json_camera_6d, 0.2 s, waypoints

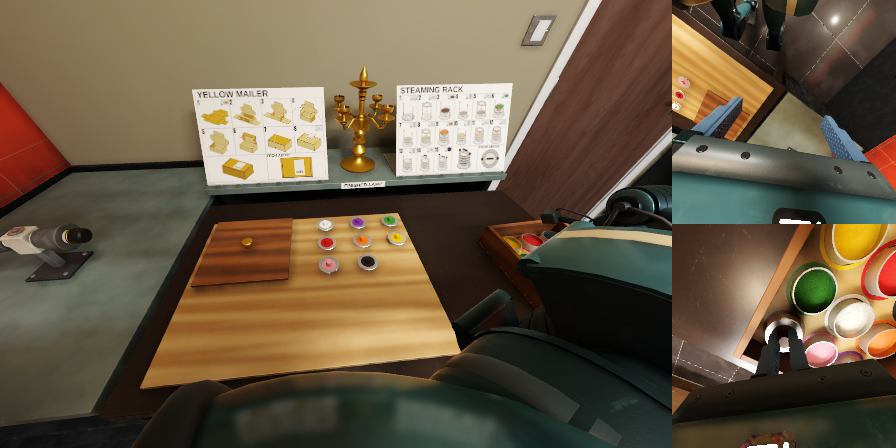R 489 125 494, 0 74 67, 59 -54 60, 14. L -320 47 44, 0 74 67, -87 34 -37, 110. Base. Head -30 42. Camera 484, 0 -74 -67
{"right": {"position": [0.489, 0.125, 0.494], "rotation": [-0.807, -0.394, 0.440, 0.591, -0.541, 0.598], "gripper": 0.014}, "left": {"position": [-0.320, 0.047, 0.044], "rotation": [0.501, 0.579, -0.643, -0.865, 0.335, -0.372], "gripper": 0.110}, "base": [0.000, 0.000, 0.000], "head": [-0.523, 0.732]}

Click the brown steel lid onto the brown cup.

{"right": {"position": [0.489, 0.125, 0.494], "rotation": [-0.806, -0.394, 0.441, 0.591, -0.539, 0.600], "gripper": 0.000}, "left": {"position": [-0.320, 0.047, 0.045], "rotation": [0.501, 0.579, -0.643, -0.865, 0.335, -0.373], "gripper": 0.110}, "base": [0.000, 0.000, 0.000], "head": [-0.520, 0.732]}
